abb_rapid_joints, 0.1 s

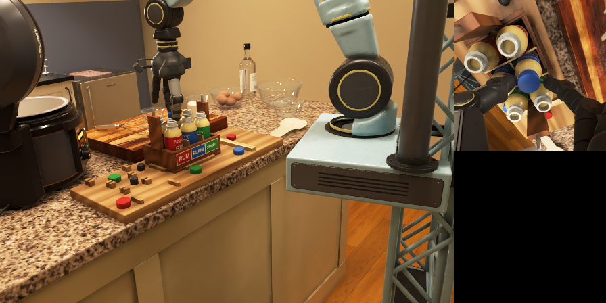R joints -2 16 -5 119 1 44 41, 597 -28 173, 1 -1 -100, 70 -71 2, 41, tips 0 -34 176, 30 122 159, 0 31 178, -30 122 159. Torso joints 551. Camera -44 982 470, 40 -85 -34, -91 -41 -5
MoveAbsJ [-1.6,15.8,-5.0,119.1,1.2,44.3,41.2], vmax, fine, tool0;
g_MoveTo 40.9;
Set_thumb [0.0,-33.7,175.8];
Set_index [30.3,122.0,159.4];
Set_middle [0.0,30.5,177.7];
Set_ring [-30.3,122.0,159.0];
Set_torso [550.6];

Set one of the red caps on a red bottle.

MoveAbsJ [-1.7,14.7,-5.0,118.7,1.0,45.7,41.0], vmax, fine, tool0;
g_MoveTo 40.6;
Set_thumb [0.0,-33.9,175.7];
Set_index [30.3,124.0,156.8];
Set_middle [0.0,30.3,177.6];
Set_ring [-30.3,124.8,157.0];
